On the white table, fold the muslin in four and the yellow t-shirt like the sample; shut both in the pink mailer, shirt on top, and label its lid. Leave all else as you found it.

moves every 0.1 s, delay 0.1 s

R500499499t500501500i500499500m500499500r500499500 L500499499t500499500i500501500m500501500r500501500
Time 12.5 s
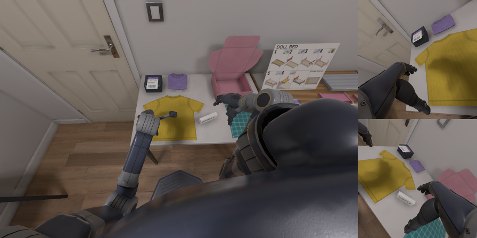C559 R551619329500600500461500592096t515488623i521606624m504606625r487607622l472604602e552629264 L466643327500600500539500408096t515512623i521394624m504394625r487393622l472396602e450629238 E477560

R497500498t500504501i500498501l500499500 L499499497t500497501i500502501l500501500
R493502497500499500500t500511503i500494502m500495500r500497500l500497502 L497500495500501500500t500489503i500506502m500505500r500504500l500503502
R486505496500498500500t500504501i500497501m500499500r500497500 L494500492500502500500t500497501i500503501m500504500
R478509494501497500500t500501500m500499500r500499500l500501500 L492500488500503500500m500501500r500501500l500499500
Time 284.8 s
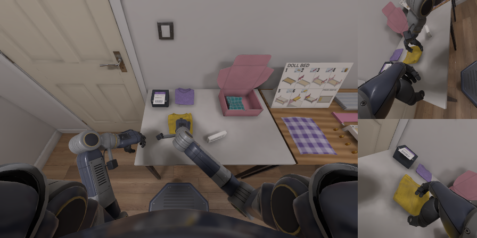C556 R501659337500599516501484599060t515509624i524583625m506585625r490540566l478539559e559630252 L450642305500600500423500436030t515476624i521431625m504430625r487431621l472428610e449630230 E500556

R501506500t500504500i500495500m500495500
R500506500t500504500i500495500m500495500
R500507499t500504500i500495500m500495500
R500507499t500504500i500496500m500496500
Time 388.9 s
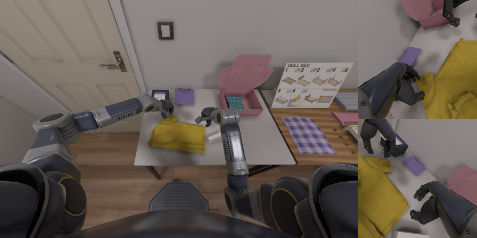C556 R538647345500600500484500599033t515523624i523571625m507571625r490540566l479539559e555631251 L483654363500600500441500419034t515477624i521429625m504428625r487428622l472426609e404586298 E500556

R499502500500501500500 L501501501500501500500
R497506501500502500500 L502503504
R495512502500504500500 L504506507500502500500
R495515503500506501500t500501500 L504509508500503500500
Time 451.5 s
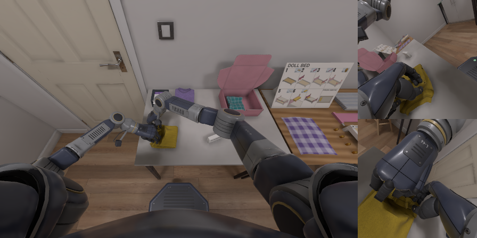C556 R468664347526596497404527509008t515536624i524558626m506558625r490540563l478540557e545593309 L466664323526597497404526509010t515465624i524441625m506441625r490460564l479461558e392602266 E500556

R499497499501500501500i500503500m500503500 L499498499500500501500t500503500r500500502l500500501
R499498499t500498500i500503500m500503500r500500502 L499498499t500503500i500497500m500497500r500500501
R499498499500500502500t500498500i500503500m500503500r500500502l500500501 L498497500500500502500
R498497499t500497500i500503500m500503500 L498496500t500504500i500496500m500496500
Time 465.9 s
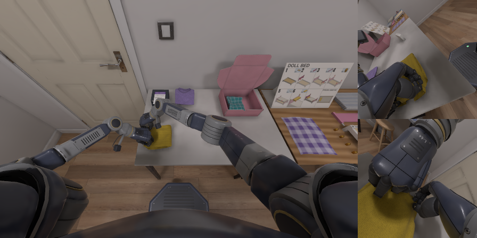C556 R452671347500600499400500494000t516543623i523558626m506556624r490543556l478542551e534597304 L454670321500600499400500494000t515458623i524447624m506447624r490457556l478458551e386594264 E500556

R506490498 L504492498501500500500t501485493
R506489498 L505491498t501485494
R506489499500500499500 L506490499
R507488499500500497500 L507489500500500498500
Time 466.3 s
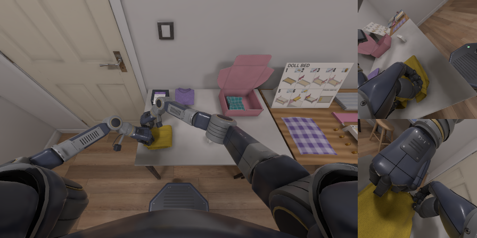C556 R454667347500600500400500494000t516543623i523558626m507556624r490543556l478542551e539597305 L455667321500600500400500494000t516456622i523449624m506447624r490457556l478458551e385593264 E500556

R508487500500500497500t501515494 L508488500500500497500
R509486500500500498500 L509486499500500497500
R511485499500500497500 L511485499500500497500
R511485499500500497500 L511486499e499496504
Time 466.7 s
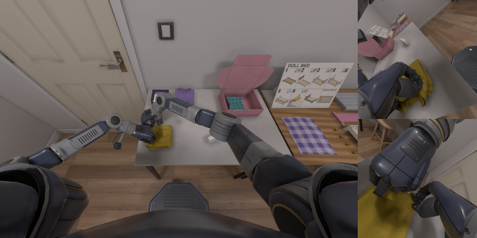C556 R458662347504600500400504494000t516543623i523558626m507556624r490543556l478542551e543596307 L458662321504600500400504494000t516456623i523448624m506446625r490457556l478458551e385593264 E500556

R509488499 L509488499501500498500e499496504
R507492500500500499500 L506492499
L503496499
R501498499
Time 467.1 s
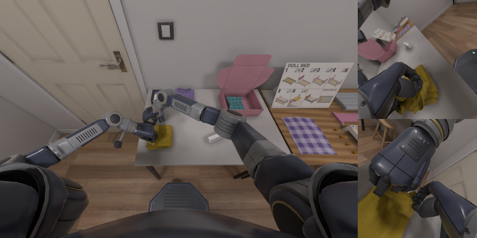C556 R461657348507600500400507494000t516543623i523558626m507556624r490543556l478542551e546594309 L462657321507600501400507494000t516456623i523448624m506446625r490457556l478458551e384591265 E500556

hold
hold
hold
hold
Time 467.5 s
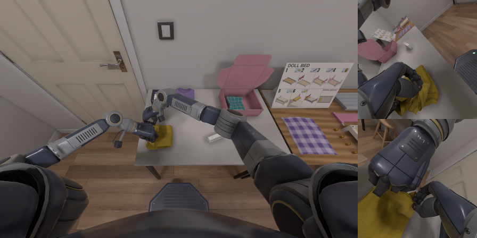C556 R461657348507600500400507494000t516543623i523558626m507556624r490543556l478542551e547594309 L462656321507600501400507494000t516455623i523448624m506446625r490457556l478458551e384591265 E500556

hold
hold
hold
hold
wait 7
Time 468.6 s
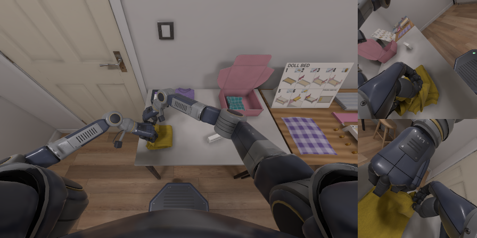C556 R461657348507600500400507494000t516543623i523558626m507556624r490543556l478542551e547594309 L462657321507600501400507494000t516455623i524448624m506447624r490457556l478458551e384591265 E500556

hold
hold
hold
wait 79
R500500499 L500499500500500499500
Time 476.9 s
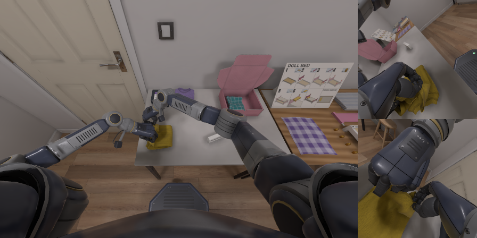C556 R461657348507600500400507494000t516543623i523558626m507556624r490543556l478542551e547594309 L462657321507600501400507494000t516455622i524448624m506447624r490457556l478458551e384591265 E500556

R498500499501500499500 L498500500
R495500498501500497500 L496501499500500497500
R493501498500500496500 L494502499500500496500
R493503498500500496500 L493503500500500496500
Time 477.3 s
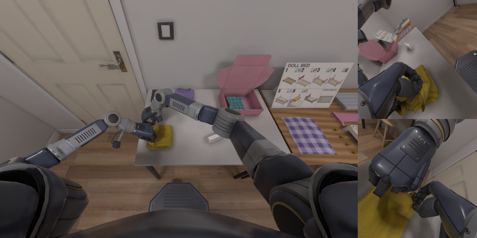C556 R459657347510599501401510494000t516542623i523558625m507556624r490543556l478542551e544593309 L461657322510599501401510494000t516455622i524448624m506447624r490457556l478458551e384592263 E500556

R493503498501500496500 L493504500500500495500
R493504498501500495500 L494505499500500495500
R494505499500500495500 L494505499501500496500
R494506500500500496500 L494506498501500496500
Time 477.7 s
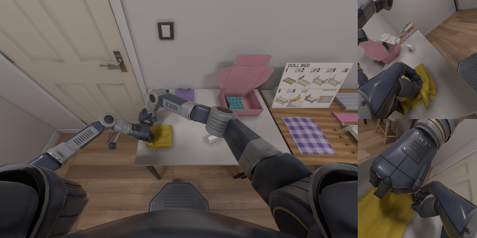C556 R456659347517598501402517494000t516542623i523558625m507556624r490543556l478542551e537591309 L458659322517598501402517494000t516455622i524448624m506447624r490457556l478458551e386596259 E500556

R494506500501500496500 L494507497500500496500
R495507499501500496500 L496508497500500496500
R496507500501500496500 L496508497500500496500
R498507500501500497500 L498507497500500496500
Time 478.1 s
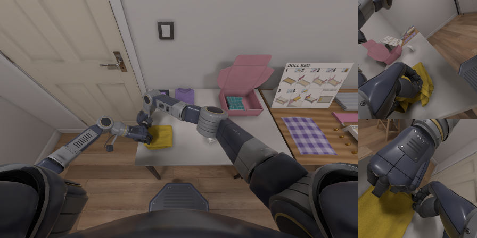C556 R454663348524597502403524494000t516542623i523558625m507556624r490543556l478542551e529589308 L455662321524597501403524494000t516455622i524448624m506447624r490457556l478458551e387599255 E500556

R499506499500500497500 L499507498500500497500
R501506498500500497500 L501506498500500498500
R501505497501500498500 L501506498500500498500e502502500
R502505497501500498500 L501506498501500498500
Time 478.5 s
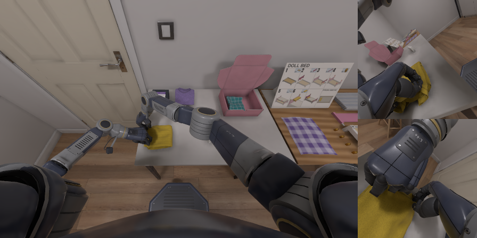C556 R453666348528596502404528494000t516542623i523558625m507556624r490543556l478542551e522587305 L455665321528596501404528494000t516455622i524448624m506447624r490457556l478458551e389602253 E500556

R502505497500500498500 L501505498501500498500
R501503497 L501503498
R501501498500500499500
L501500499500500500500
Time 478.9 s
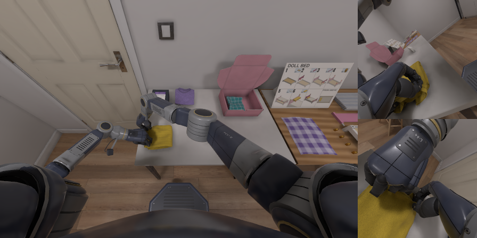C556 R454668347530595502405530494000t516542623i523558625m507556624r490543556l478542551e519587304 L455668320531595502405531494000t516455622i524448624m506447624r490457556l478458551e390604253 E500556

R501499498 L501500499
hold
hold
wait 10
R503499498 L502499499
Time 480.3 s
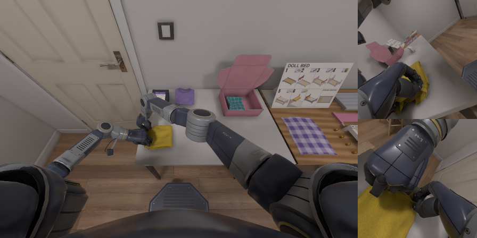C556 R454668347531595502405531494000t516542623i523558625m507556624r490543556l478542551e518587303 L455668320531595502405531494000t516455622i524448624m506447624r490457556l478458551e390604253 E500556

R504498498 L503499499
R506498498 L505498498
R507497497 L506498498
R508497497 L506498499
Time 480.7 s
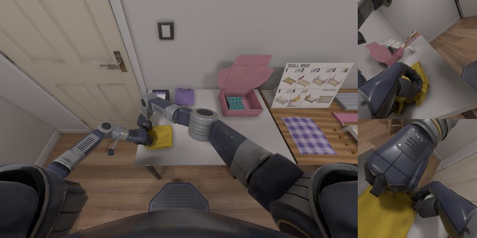C556 R455668347531595502405531494000t516542623i523558625m507556624r490543556l478542551e521588304 L456668320531595502405531494000t516455622i524448624m506447624r490457556l478458551e391604253 E500556

R508498498 L507498499
R507498498 L507499498
R507498497500500501500 L507499498
R508499498e512500504 L507499499500500501500
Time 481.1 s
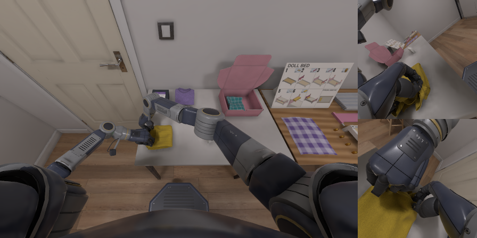C556 R458667346531595502405531494000t516542623i523558625m507556624r490543556l478542551e526589306 L459667320531595502405531494000t516455622i524448624m506447624r490457556l478458551e391604253 E500556

R508500498500500501500 L508499499
R508499499500500502500 L508500499500500502500
R508500499 L508500498
R506499499500500501500 L506500498500500501500
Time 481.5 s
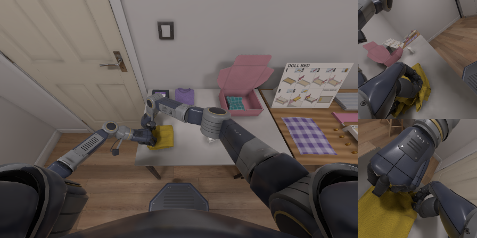C556 R461667346529596502404529494000t516542623i523558625m507556624r490543556l478542551e532590308 L462667320529596502404529494000t516455622i524448624m506447624r490457556l478458551e391604254 E500556

R504499498 L504500499500500501500
R503500498 L503499499
R502500499
hold
